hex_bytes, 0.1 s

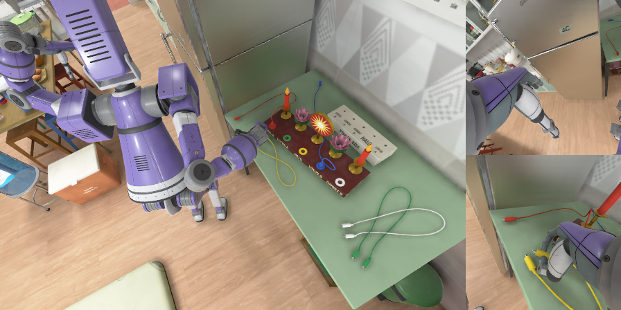R -48 911 633, -28 95 13, 43 0 91, 1, tips 17 35 105, 22 57 108, 6 44 63, -10 42 56. L -712 495 771, 0 100 0, -51 0 -86, 96, tips 15 12 123, 21 -106 124, 4 -106 125, -13 -107 122. Base. Camera 924, -14 85 50, 99 17 0

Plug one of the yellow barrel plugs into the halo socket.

76D7EB7957EE751857FFF800800800800800800800800800800800800800800800800800800000800800800800800800800800800800800800800800800
